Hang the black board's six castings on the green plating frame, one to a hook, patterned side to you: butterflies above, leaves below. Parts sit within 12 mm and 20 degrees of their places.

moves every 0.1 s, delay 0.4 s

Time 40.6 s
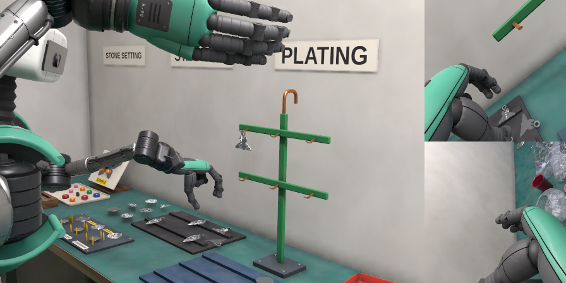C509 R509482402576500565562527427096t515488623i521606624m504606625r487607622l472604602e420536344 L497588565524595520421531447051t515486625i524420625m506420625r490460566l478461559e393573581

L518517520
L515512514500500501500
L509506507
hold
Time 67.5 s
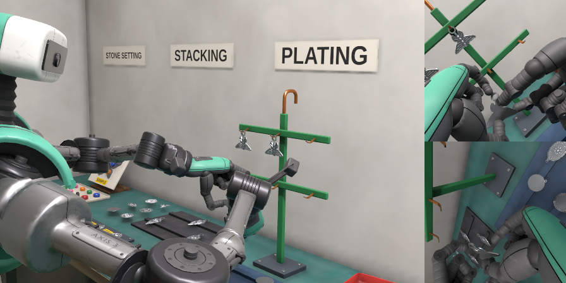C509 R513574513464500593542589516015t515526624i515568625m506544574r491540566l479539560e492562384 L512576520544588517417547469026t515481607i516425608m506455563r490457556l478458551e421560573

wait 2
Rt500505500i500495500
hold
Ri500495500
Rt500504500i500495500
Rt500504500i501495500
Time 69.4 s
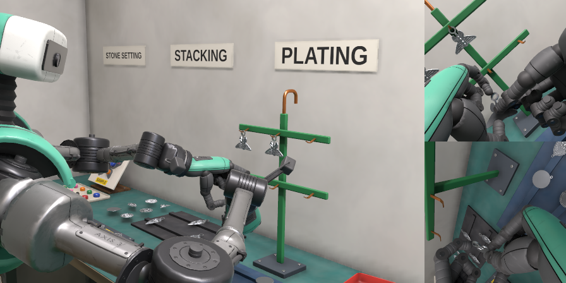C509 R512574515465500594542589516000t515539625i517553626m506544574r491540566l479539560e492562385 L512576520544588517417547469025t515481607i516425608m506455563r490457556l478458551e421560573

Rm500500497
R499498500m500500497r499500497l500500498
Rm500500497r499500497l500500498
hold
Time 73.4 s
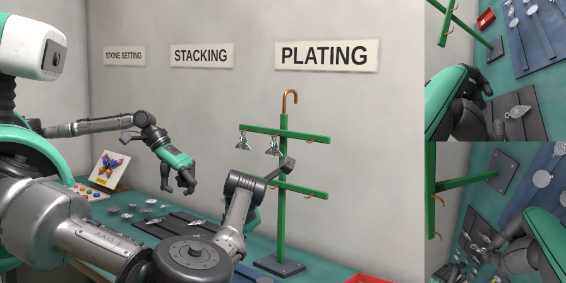C509 R512573515465500594542589516000t515539624i517551625m506545563r489543556l478542551e492562385 L476589576505600504420501560023t516479606i517427607m506456574r490460566l479461560e373550588

L479516539
L483515534
L487514526
L490512518
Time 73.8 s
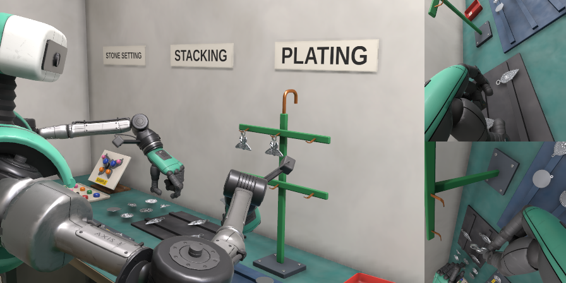C509 R512573515465500594542589516000t515539624i517551625m506545563r489543556l478542551e492562385 L465596595504600504423501564023t517479606i517427607m506456574r490460566l479461560e368549587

L495507510
Ri501491497
hold
hold
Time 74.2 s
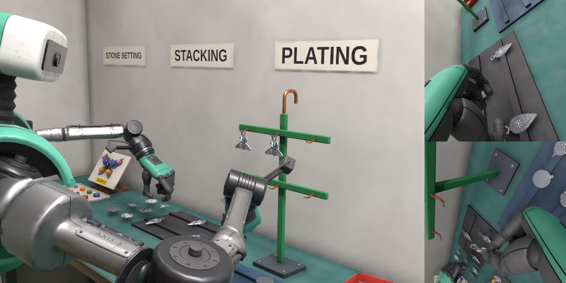C509 R512573515465500594542589516000t515539624i517551625m506545563r489543556l478542551e492562385 L460602606504600504423501564023t517479606i517427607m506456574r490460566l479461560e367550587

hold
hold
R495496508504501507500
R490493516508503513500
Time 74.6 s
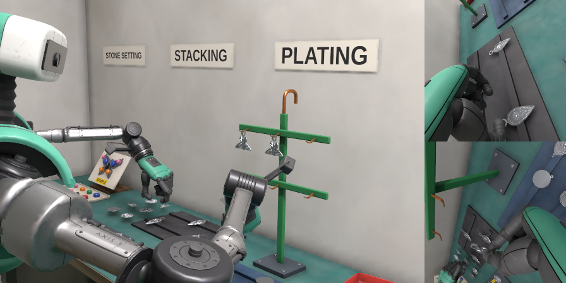C509 R512573515465500594542589516000t515539624i517551625m506545563r489543556l478542551e492562385 L459603608504600504423500564023t517479606i517427607m506456574r490460566l479461560e367550587

R488492520510504515500
R488491519510504516500 L499500500
R488491518509503517500e502507510
R489491516509503517500
R490491515509504517500
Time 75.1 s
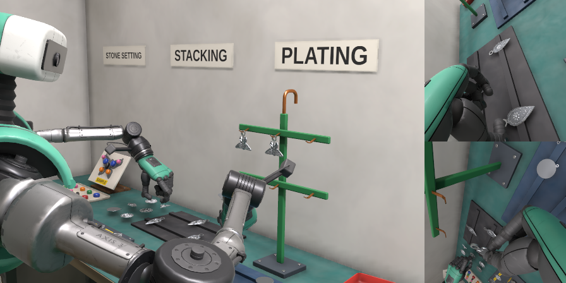C509 R510572518467492594534592520000t515539624i517551625m506545563r489543556l478542551e493564387 L459603608504600504423500564023t517479606i517427607m506456574r490460566l479461560e367550587

R491491514509504517500
R491491514508503517500
R492492513508503517500
R492492512508503517500
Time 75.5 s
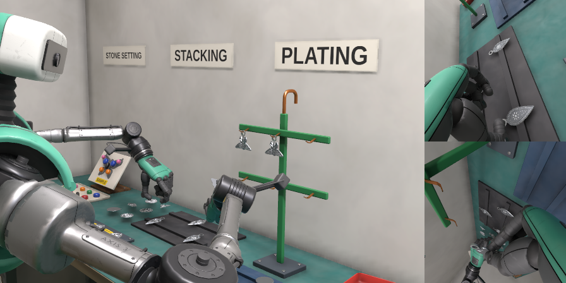C509 R505567527478469593510594534000t515539624i517551625m506545563r489543556l478542551e493568393 L459603608504600504423500564023t517479606i517427607m506456574r490460566l479461560e367550587

R492493512508503517500t503513495
R493493511507502517500
R494493510507502518500
R495493509507503518500
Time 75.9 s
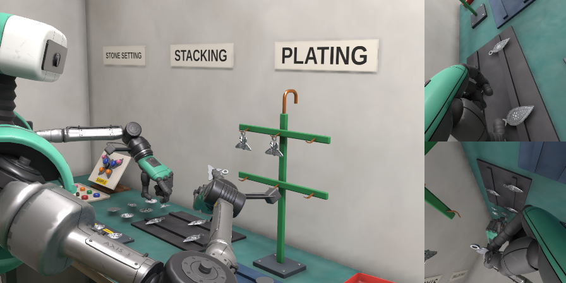C509 R502562533493454589488589545000t515539624i517551625m506545563r489543556l478542551e493572397 L459603608504600504423500564023t517479606i517427607m506456574r490460566l479461560e367550587

R494494509506502518500
R494494509506502518500
R495495508506502518500
R496495507506502517500
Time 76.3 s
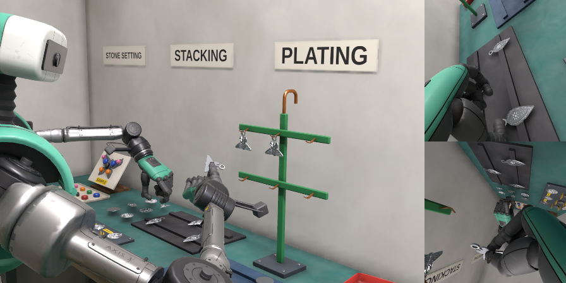C509 R500559537509445583467577554000t515539624i517551626m506545563r489543556l478542551e493575401 L459603608504600504423500564023t517479606i517427607m506456574r490460566l479461560e367550587

R496497507506502518500
R496497507506502518500
R496498507506502518500
R496498506506502518500
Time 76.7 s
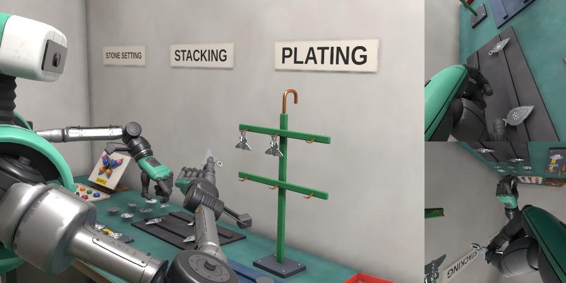C509 R498557541527443578450561562000t515539624i517551626m506545563r489543556l478542551e496571405 L459603608504600504423500564023t517479606i517427607m506456574r490460566l479461560e367550587

R497500506505502518500
R497500506505501518500
R496500505506501518500
R496501505506502519500e496510510
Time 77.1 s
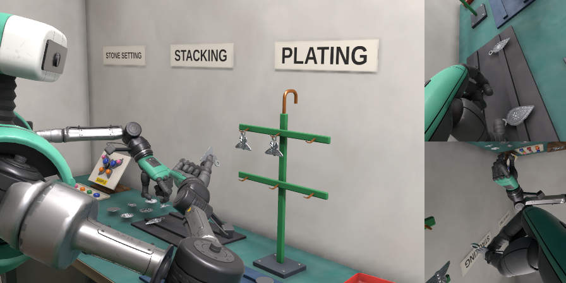C509 R498556543542445572440543568000t515539624i517551626m506545563r489543556l478542551e496570408 L459603608504600504423500564023t517479606i517427607m506456574r490460566l479461560e367550587

R496501505505502519500e497508510
R496503505505502518500e495511510
R496504504506502518500e493514510
R497504504506502518500
